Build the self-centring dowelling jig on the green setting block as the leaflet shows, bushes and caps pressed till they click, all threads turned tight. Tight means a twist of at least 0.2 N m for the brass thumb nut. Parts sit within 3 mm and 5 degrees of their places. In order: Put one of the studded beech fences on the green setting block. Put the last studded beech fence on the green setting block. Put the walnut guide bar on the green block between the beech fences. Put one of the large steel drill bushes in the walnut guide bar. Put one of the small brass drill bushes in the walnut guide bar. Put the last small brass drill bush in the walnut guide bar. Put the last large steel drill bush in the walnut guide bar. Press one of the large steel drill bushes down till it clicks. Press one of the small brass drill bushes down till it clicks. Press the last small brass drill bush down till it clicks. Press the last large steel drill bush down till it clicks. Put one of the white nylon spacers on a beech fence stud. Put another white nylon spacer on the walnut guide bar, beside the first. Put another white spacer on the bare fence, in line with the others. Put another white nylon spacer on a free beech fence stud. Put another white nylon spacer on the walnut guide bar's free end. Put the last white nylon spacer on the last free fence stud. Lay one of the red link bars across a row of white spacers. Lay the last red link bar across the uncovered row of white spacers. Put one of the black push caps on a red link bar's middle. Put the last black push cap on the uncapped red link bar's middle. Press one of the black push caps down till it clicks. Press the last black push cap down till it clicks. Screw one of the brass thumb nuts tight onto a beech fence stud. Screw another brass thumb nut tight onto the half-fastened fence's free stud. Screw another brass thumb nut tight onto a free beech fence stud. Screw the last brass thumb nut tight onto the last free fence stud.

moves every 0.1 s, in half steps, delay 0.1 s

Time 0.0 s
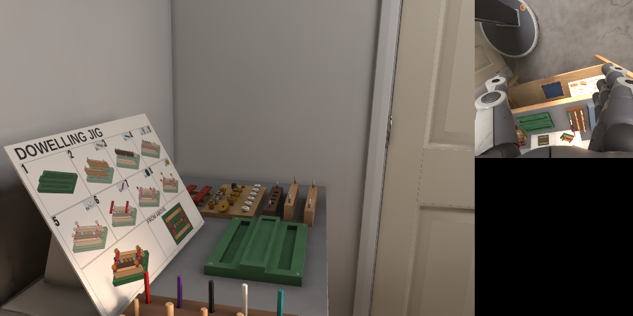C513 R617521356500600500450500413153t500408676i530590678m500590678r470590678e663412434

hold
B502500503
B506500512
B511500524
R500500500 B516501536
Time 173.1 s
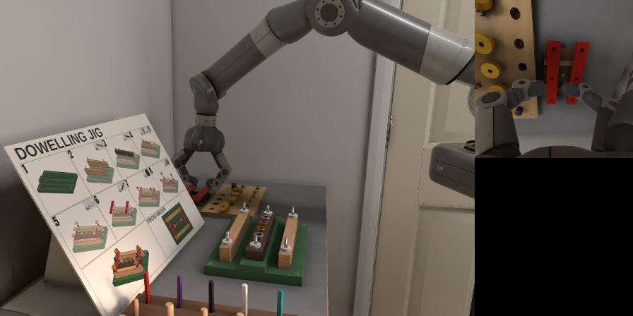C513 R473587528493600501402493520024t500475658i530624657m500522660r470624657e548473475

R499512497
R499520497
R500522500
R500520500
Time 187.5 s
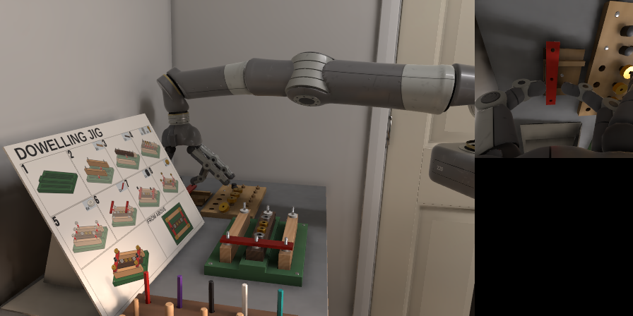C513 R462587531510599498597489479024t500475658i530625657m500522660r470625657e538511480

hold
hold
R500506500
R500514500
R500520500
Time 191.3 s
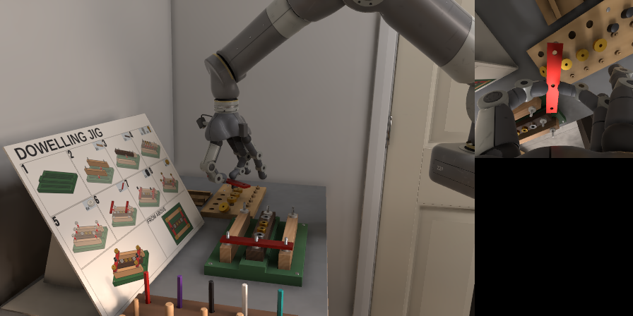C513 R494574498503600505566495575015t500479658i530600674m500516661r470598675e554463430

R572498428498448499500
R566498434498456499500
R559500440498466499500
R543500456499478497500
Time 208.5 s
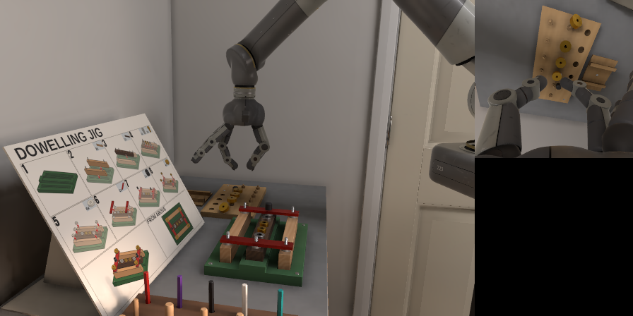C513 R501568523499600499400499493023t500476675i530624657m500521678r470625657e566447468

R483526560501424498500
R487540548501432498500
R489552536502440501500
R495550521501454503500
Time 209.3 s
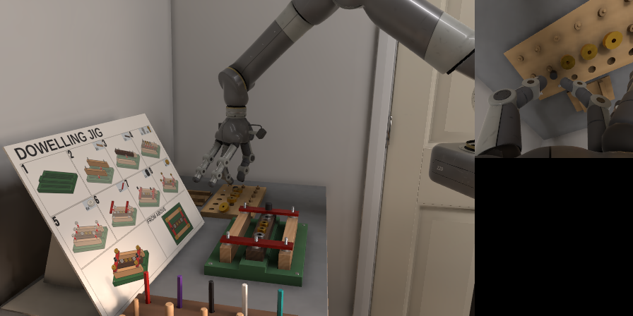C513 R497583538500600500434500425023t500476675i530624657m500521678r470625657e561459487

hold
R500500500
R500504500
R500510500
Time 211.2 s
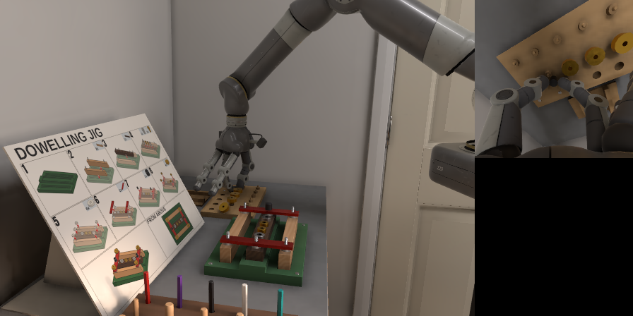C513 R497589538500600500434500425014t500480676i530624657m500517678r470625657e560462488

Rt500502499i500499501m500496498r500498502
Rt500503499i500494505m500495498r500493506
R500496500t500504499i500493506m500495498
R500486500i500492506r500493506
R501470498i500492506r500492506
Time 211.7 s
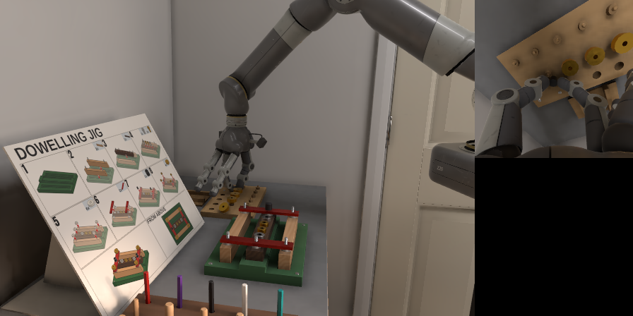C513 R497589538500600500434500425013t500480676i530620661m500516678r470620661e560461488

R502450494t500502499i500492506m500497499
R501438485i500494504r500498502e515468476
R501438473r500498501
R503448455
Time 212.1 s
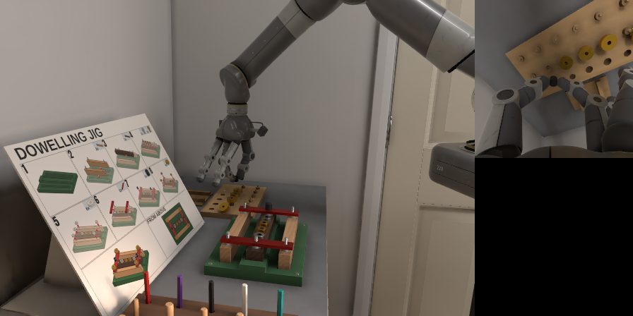C513 R497579536499600500434500425013t500480675i530611668m500516678r470613666e563456485

R507460443i500501500r500499500
R509472427r500499501
R508486412
R509496401
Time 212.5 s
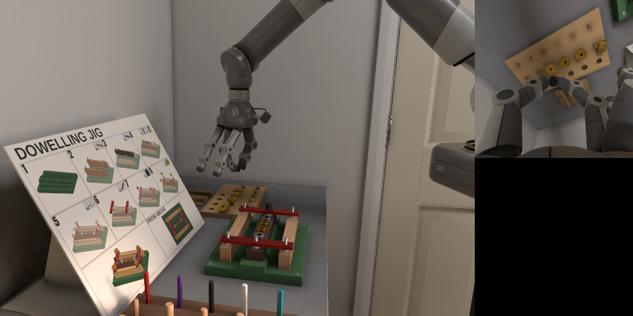C513 R498570524499600500434500425013t500480675i530611668m500516678r470612667e568447476

R510500395i500501499
R510500393r500501499
R511500391
R511500391i500499500
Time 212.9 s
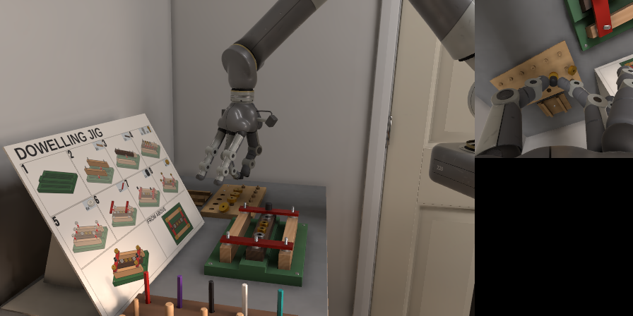C513 R501569498499600501433500425013t500480675i530611667m500516678r470611668e573440463

R510500393r500499500
R510500393
R511500391
R511500391
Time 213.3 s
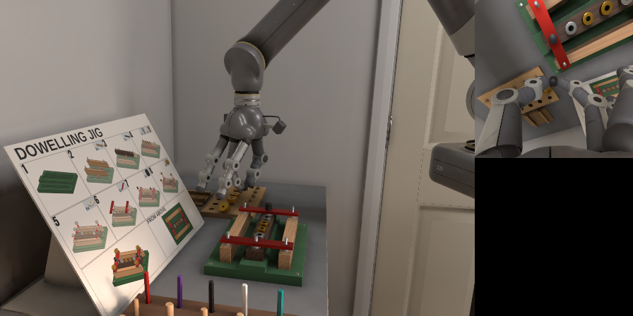C513 R503569477500600501433500425013t500480675i530610668m500516678r470610668e576437456

R510500393e512494453
R508500395
R510500393
R511498396
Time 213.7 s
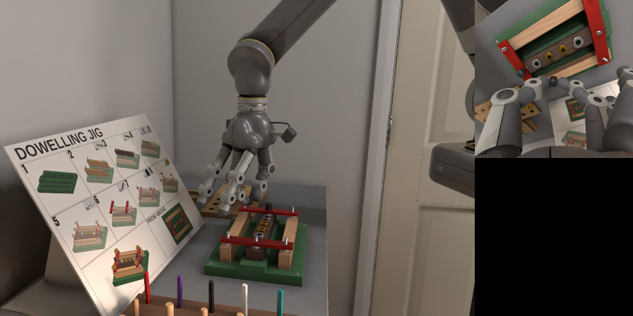C513 R505569453500600501433500425013t500480675i530610668m500516678r470610668e580435446

R509498401
R507500420498500499500t500503499m500496499r500500501
R504502446i500499501m500497499r500499501
R504500472i500500501r500499501
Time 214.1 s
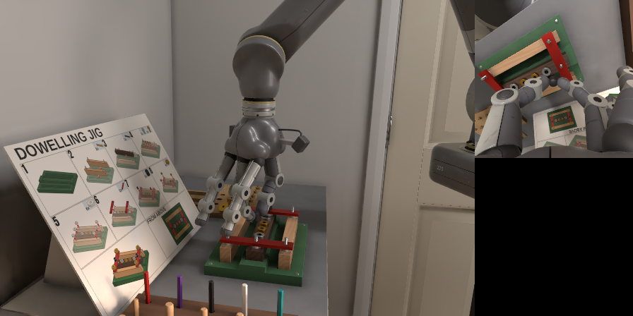C513 R507569431500600500433500425013t500480675i530610668m500516678r470611668e582435438

hold
R501500498
Ri500501499
hold
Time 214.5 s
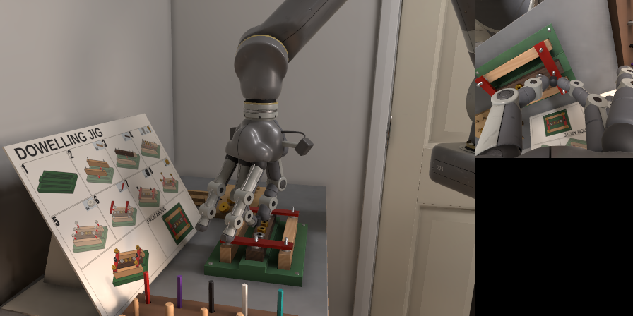C513 R508569427500600500433500425013t500480675i530610668m500516678r470610668e582435437

R499504502498500499500
R500514500494500498500i500499500
R498524499494500498500
R498528499
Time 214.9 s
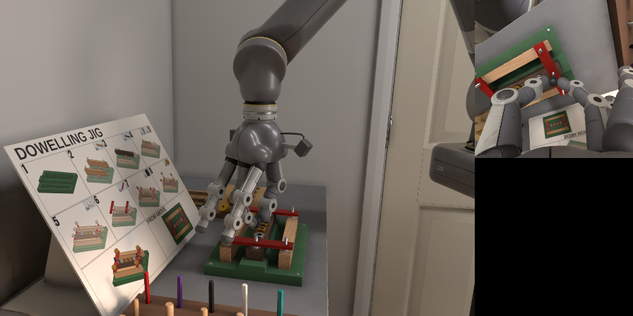C513 R508571427501600498434499425013t500480675i530611668m500516678r470610668e580436438

R500526500
R502522501
R502514501
R500506500
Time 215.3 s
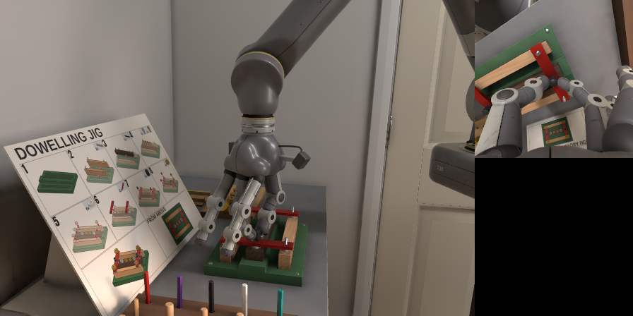C513 R507576427501600497433498425013t500480675i530610668m500516678r470610668e577438437

hold
hold
Rt500501500m500498500
Rt500499500m500499500
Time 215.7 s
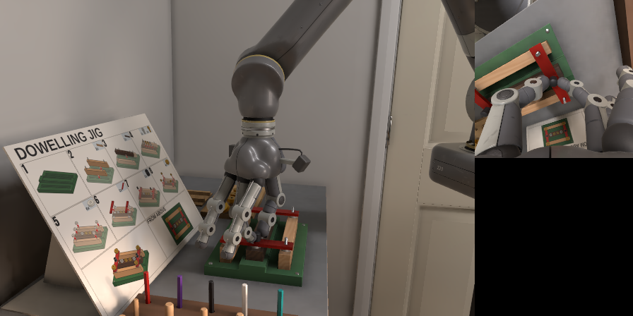C513 R507577427501600497433498425013t500480675i530610668m500516678r470610668e577439437

Rt500498500m500502500
Rt500497500m500503500
Rm500503500
Rt500498500
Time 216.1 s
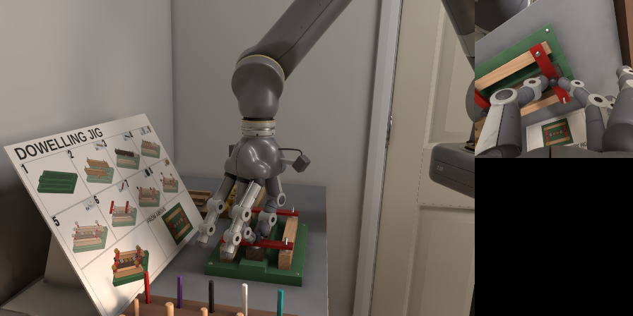C513 R507577427501600497433498425019t500477675i530610668m500519678r470610668e577439437

Rt500499500i500507495m500503500r500507495
Ri500511493r500511492
R500496500i500511492r500512491
R500488500t500499500i500508494r500508493
R500484500i500505496r500505496
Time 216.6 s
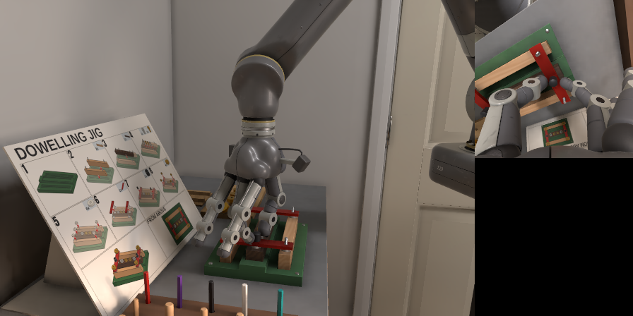C513 R507577427501600497433498425021t500477676i530619662m500521678r470619662e577438437

R500484500r500502498
R500486500i500501499r500505496
hold
Rr500503497
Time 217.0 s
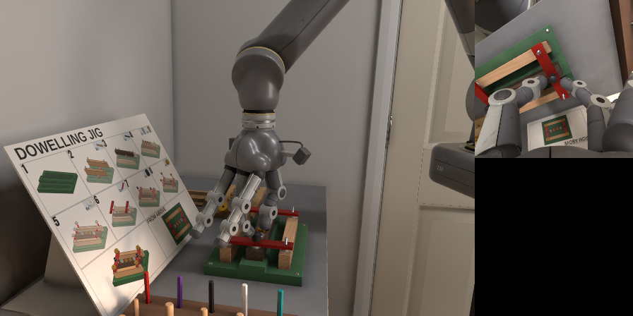C513 R507574427501600497434498425022t500476676i530624657m500522678r470622659e579437438

Ri500502498r500501499
hold
Rt500504500i500502498m500495500
hold
Rt500504500m500495500
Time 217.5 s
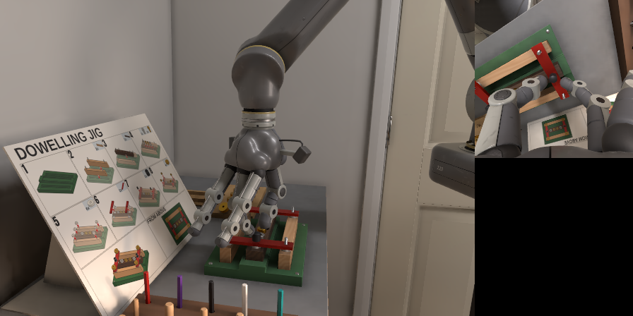C513 R507573427501600497433498425021t500477676i530623659m500521678r470625656e579437438

Rt500504500m500495500
Rt500504500m500495500
Rt500504500m500495500
Rt500504500m500495500
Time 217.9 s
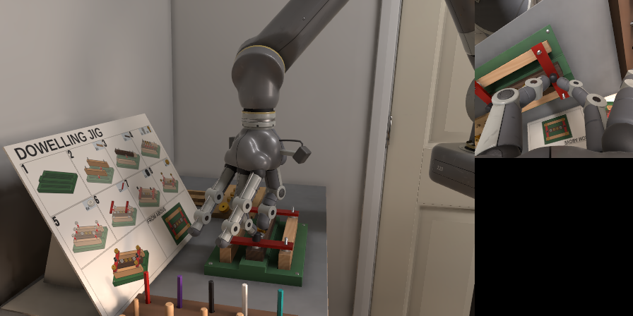C513 R507573427501600497433498425010t500481676i530622660m500515678r470625656e579437438

Rt500504500m500495500
Rt500504500m500495500
Rt500504500
R500500500502500501500t500504501
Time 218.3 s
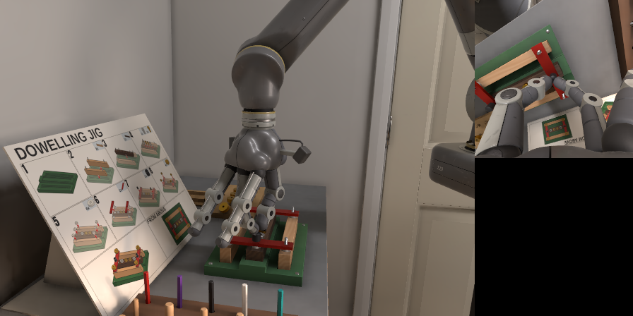C513 R507573427501600497433498425000t500486676i530622660m500508678r470625656e579437438

R499498502506500502500t500504500
R497504501506500502500t500504498m500491496r500498501
R500516500t500503498i500499501m500493497r500494505
R500522500i500497502m500492497r500493506
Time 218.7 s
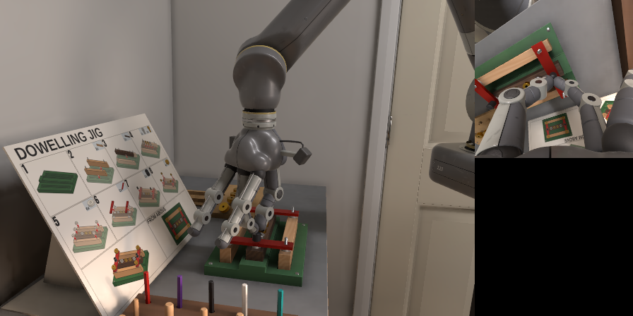C513 R507574428500600500434500425000t500488676i530622660m500508679r470624657e579437436

R502524501t500504498i500498501m500490496
R502528501m500490497r500496503
R502530501i500499501r500498501
R503530503t500505499
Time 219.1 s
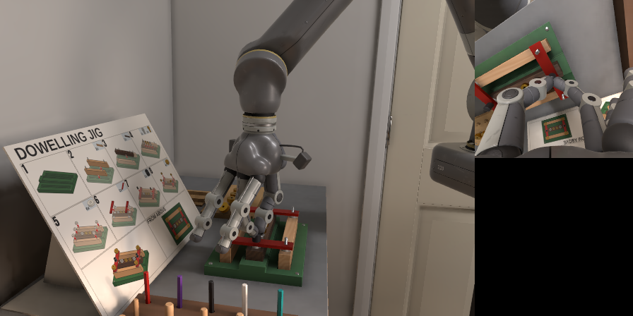C513 R507575427499600500434499425000t500488675i530619662m500507677r470618663e578438436

hold
R503518503
R503498503
R504486508
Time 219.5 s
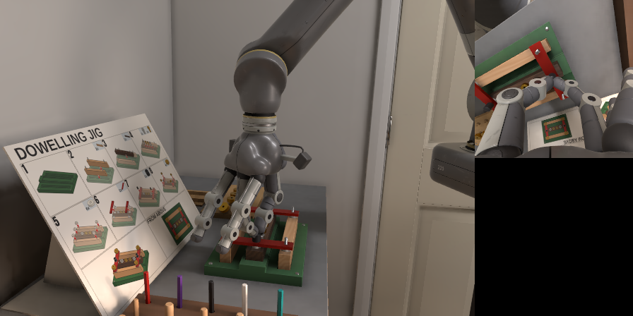C513 R507575427499600500434499425000t500488675i530618663m500507678r470617663e578438436

R505482515i500500499r500501500
R508484532t500505498m500489495
R510488555t500506498i500499500
R514492575t500507497m500489494r500498501
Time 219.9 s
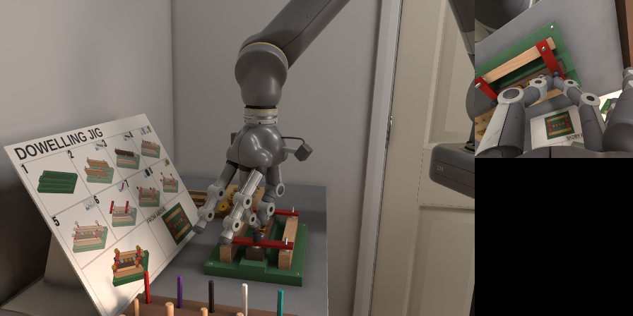C513 R508572431500600500434500425000t500488676i530617663m500507679r470618662e581436438

R517496589t500508497i500499501m500488494r500499501
R518500593i500499502m500487493r500498501
R518500593t500509496i500498502m500486493r500498501
R518502587t500504499i500492505m500493497r500492506
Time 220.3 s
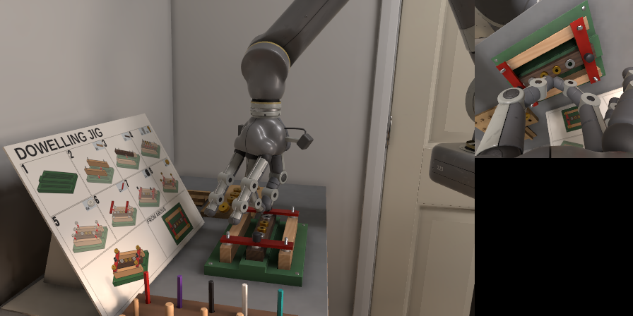C513 R512571452500600500434500425000t500488676i530617663m500506678r470616664e583433448

R516506580t500502499i500495504m500496498r500492505e501500522
R512510562t500501499i500495503m500497498
R508512537r500499501
R504516518i500501499r500501499
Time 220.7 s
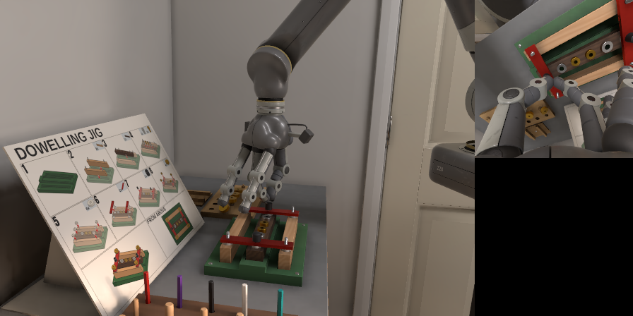C513 R515572467500600499434499425000t500488676i530612668m500507678r470608669e583433452

R502520507i500501499r500502499
R500522500
R501522498t500504498i500502498m500491497r500504497
R501526498t500504499i500505497r500505496
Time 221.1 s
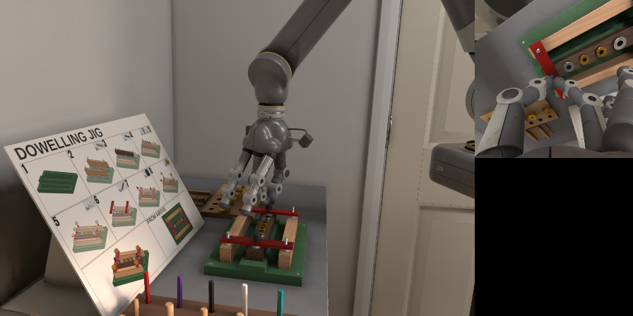C513 R515575469500600500433500425000t500488675i530610668m500508677r470610668e581434453

R501528498i500506496r500506496
R503528499i500505497r500505497
Rm500492498
R503516499t500505500i500502499m500490498r500501499
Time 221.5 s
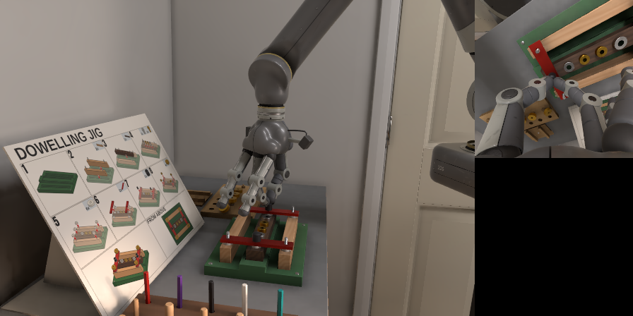C513 R515575469499600500433499425000t500488674i530616664m500508677r470617664e581434453

R503496499r500502498
R503482499t500505499i500502498
R503474499i500503498r500501499
R501476498t500506498m500491496r500499501
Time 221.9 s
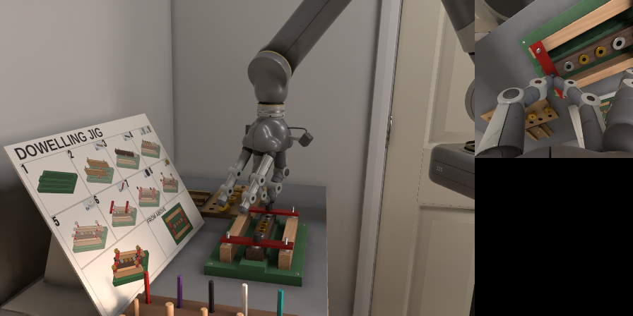C513 R516573469500600500433500425000t500488676i530618663m500507679r470619662e584433453

R498488499m500490495
Rt500507497i500501499m500489494r500498502
Rt500508497i500498501m500488494
Rt500509496i500497502m500487493r500499500
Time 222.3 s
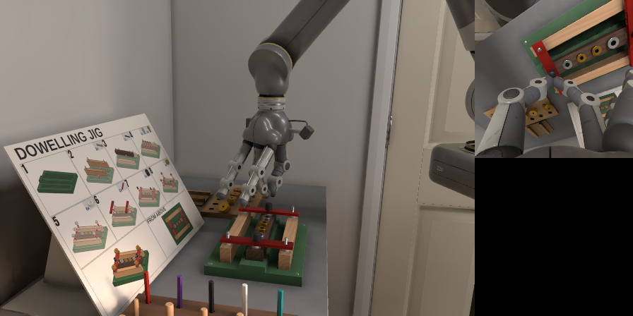C513 R515570469500600500433500425000t500488676i530620661m500506678r470618663e585432453

R497500508t500506497i500498501m500490495r500500499
R495500520t500496499i500503498m500502498r500504496
R489500538500504500500t500485500i500506495m500516500r500508494
R482500564500506500500t500481500i500506495m500521500r500507494
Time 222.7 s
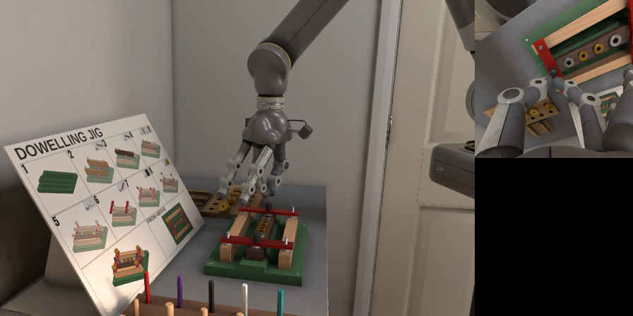C513 R515570471500600500434500425000t500488675i530618662m500507678r470617663e584433453

R474500584500508500500t500485501m500518501
R473502594500512500500r500501499
R471502600500514500500r500505496
R471500600500514500500t500499500m500501500r500505496
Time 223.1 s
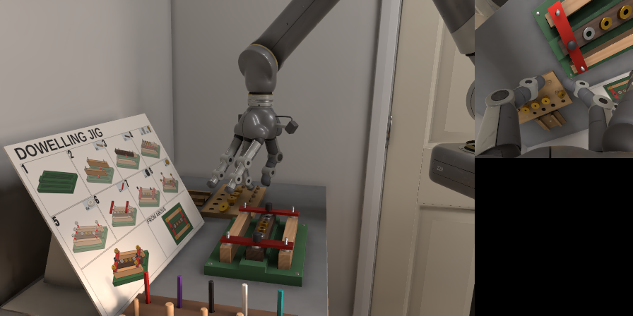C513 R510570488500600500429500430032t500471676i530624658m500527678r470620661e579436460

R472500598502514501500
R472500598502514501500
R474506592499512502500
R476516585499510502500
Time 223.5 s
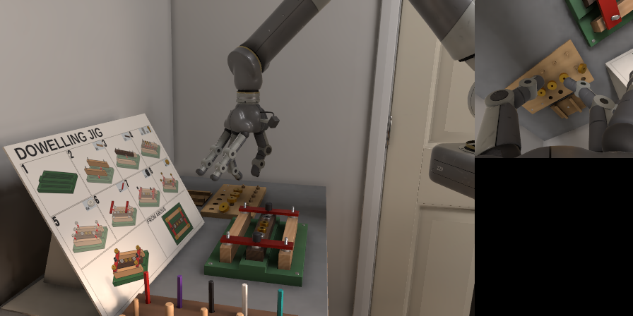C513 R504570510501600500421501438034t500471676i530624657m500528678r470624658e571443469

R480528569502508501500
R485540548502506501500e467536520
R492542529502506501500
R495536513
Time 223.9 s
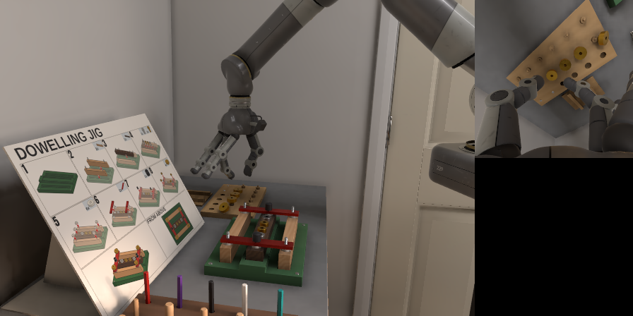C513 R499576526501600499418500443034t500471676i530624657m500528678r470624658e564451477

R498522506
R500508500
hold
hold
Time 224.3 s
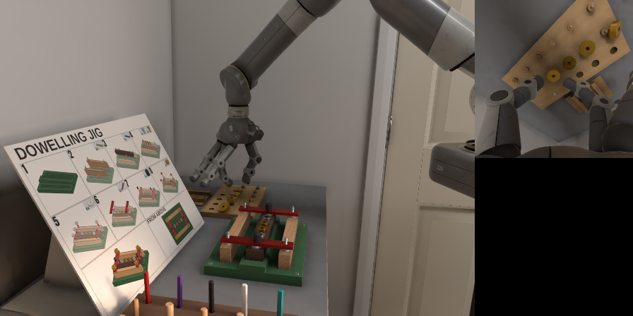C513 R498581528501600500417500445034t500471676i530624657m500528678r470624658e561455478

R500500500
R500504500
R503510499
R503516499
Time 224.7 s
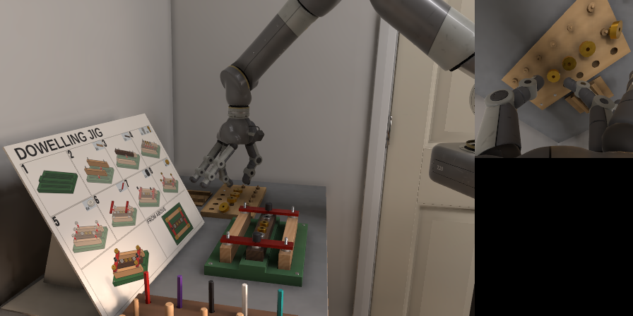C513 R498582528500600500417500445034t500471676i530624657m500528678r470624658e561455478

R501522498
R500522500
R500518500
R500510500
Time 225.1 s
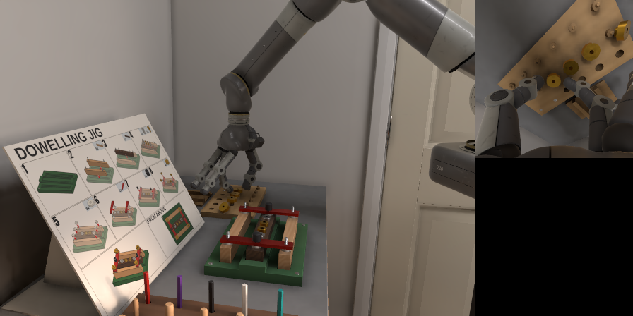C513 R499587528500600500417500445034t500471676i530624657m500528678r470624658e560457479

R500504500
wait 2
Rt500504500m500496500r500501499
Rt500505500m500495500
Rt500505500m500495500
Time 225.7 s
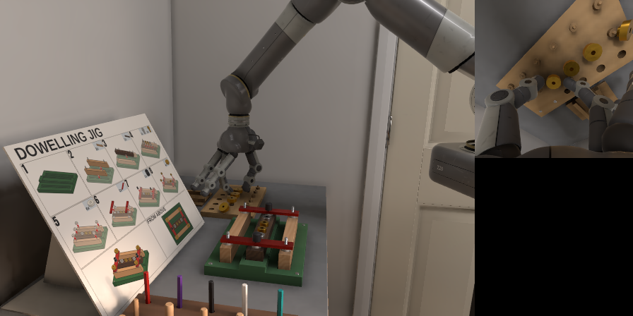C513 R499587528500600500417500445031t500472676i530624657m500526678r470623658e559457479

Rt500505500m500495500
Rt500503499i500498502m500495498r500501499
Ri500494505r500498502
Rt500503499i500493506m500494498r500497503
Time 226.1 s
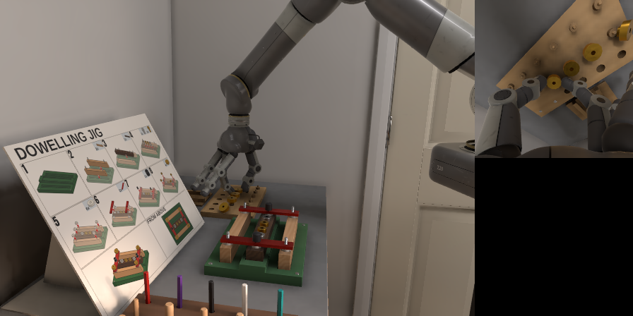C513 R499587528500600500417500445024t500475676i530622659m500522678r470622660e559457479

R500492500i500492506m500495499r500496503
R501480498i500493505
R503462497500490500500i500494504r500498502
R505446493500476500500i500496503r500495503
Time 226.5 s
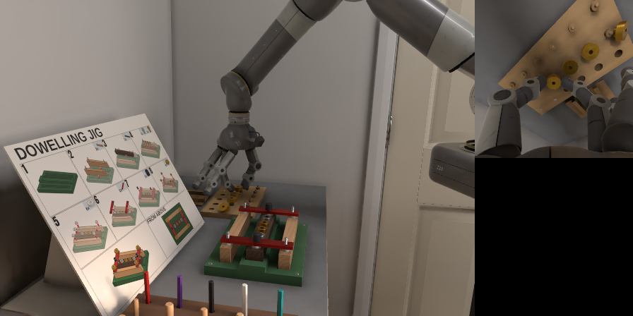C513 R499583527500600500419500442024t500475676i530613666m500522678r470618663e561455479

R508438484500466500500
R514440473500458500500
R521450459500452500500i500499501r500497502
R527464448501448498500
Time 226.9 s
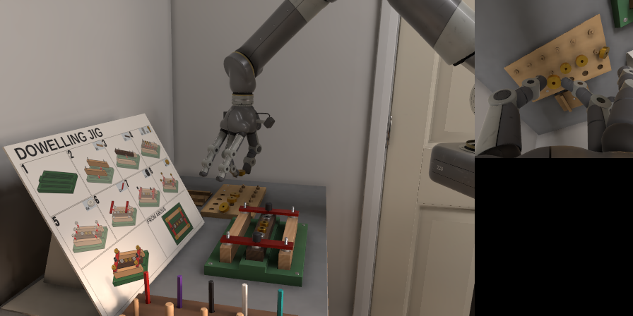C513 R501572523500600501437500423024t500475676i530611667m500522678r470612666e568448477

R532478435501438498500
R537490426501428498500
R542496417503418499500
R544498412502412501500
